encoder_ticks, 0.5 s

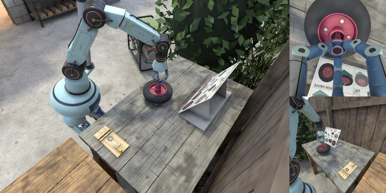R joints -18 16 96 -3 59 -41, 455 145 1022, 1 0 -100, 50 87 0, 25, tips 0 -20 146, 19 9 146, -18 11 146. Torso joints 250. Base. Camera 626 -674 1769, -20 64 -74, 95 32 2
1845,2229,3146,2010,2716,1585,25,0,-20,146,19,9,146,-18,11,146,250,0,0,2048

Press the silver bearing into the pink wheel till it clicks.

1847,2251,3167,2009,2672,1586,10,0,-10,141,3,2,139,-4,2,139,250,0,0,2048
